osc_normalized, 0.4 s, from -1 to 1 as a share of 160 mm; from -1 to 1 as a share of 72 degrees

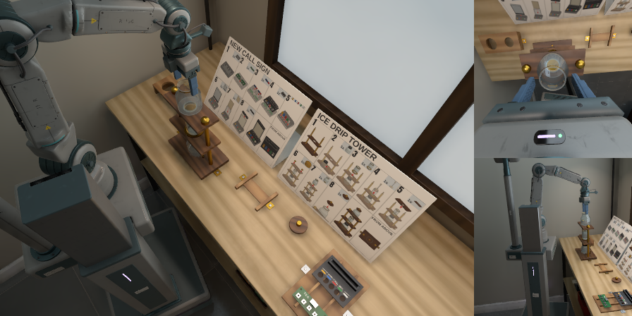R 137 -373 368, 1 -2 -100, -97 -24 0, 75. Base. Camera -584 -202 1095, 49 -23 -84, -43 -90 -1

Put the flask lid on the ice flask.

[-0.283, -0.123, 0.164, 0.005, -0.003, 0.000, 0.10, 0.000, 0.000, 0.000]
